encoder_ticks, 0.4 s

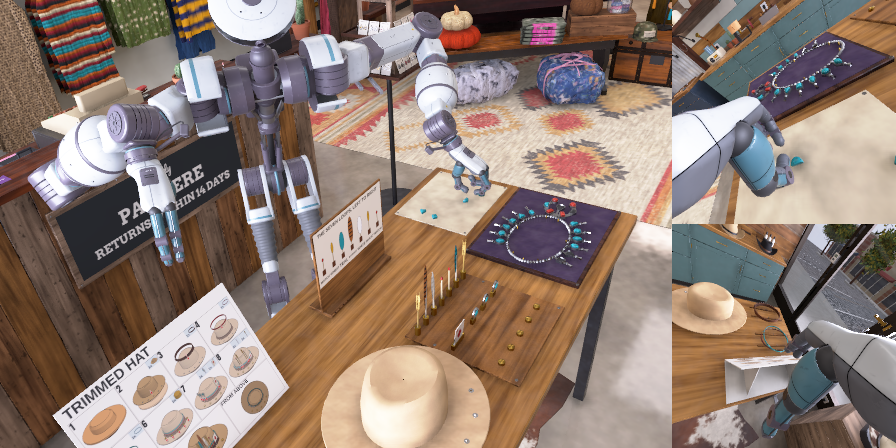R joints 96 59 -46 110 -115 94 -140, 719 -325 388, 0 0 -100, 100 0 0, 119, tips 21 -14 152, 30 130 154, 6 130 155. L joints 110 123 -121 138 23 -58 85, 309 592 29, 1 2 -100, -70 -71 -2, 6, tips 24 -39 134, 26 -77 135, 9 -54 93. Torso joints 480. Base. Camera 1797 -195 1067, -81 17 -56, 27 96 -10
3136,2715,1529,3303,736,3115,457,119,21,-14,152,30,130,154,6,130,155,3305,3448,667,3623,2309,1389,3018,6,24,-39,134,26,-77,135,9,-54,93,480,0,0,2048

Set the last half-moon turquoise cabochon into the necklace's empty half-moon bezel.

3138,2715,1529,3303,737,3116,457,119,21,-14,152,30,130,154,6,130,155,3294,3463,658,3627,2296,1422,3003,6,24,-40,134,26,-77,135,9,-54,93,479,0,0,2048
